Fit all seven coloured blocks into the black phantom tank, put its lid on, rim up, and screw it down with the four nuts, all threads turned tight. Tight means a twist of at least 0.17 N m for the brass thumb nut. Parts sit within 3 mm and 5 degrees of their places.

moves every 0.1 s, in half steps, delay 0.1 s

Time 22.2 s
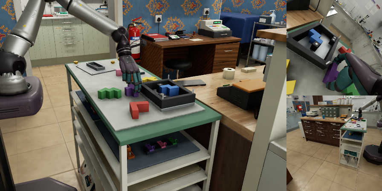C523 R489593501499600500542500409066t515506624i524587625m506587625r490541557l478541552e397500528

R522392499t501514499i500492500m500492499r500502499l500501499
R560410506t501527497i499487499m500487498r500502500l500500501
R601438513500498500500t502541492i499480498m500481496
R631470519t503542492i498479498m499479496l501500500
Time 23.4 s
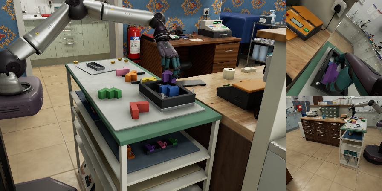C523 R530584507499600500543500410066t515505624i524586625m506587625r490543556l478542551e428520526

Rt502535495i499483499m500483497
Rt503539493i498481498m499481496
Rt503538493m499482496
Rt502536494i499482499
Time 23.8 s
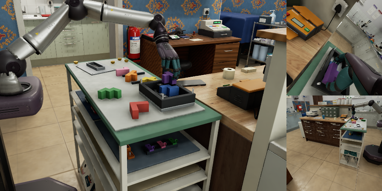C523 R530585507500600500543500410065t515506624i524586625m506586625r490543556l478542551e427519526

Rt502534495i499483499m500483497
Rt502532495i499484499m500484497
Rt502527497i499487499m500487498
Rt501524497i499488499m500488498
Rt501522498i500489499m500489498
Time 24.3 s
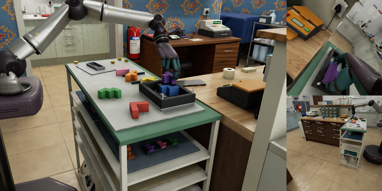C523 R530585507500600500543500410065t515506624i524586625m506586625r490543556l478542551e427519526

Rt501525497i499488499m500488498
Rt501525498
R501502497499502503500i499488500
R501506497498502505500
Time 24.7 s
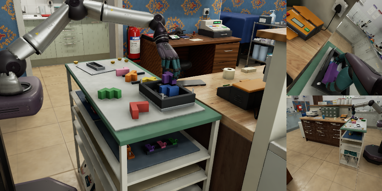C523 R530585507499600500543500410066t515506624i524586625m507586625r490543556l478542551e428520526

R501510497498502505500t501527497m499487498
R501510497t502531496i499485499m499485497
R499510498t502535495i499483499m499483497
R499510498m500483497
